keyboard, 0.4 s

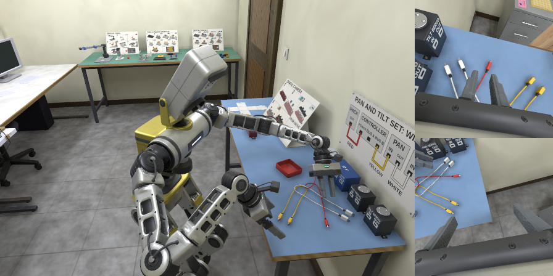R 202 653 589, 64 77 3, 5 0 -100, 110. L 463 733 786, 5 73 -68, -100 -1 -8, 24. Base. Camera 1627, -1 51 86, 100 2 0

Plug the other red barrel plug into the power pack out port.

L> a4 f32 s17 e10
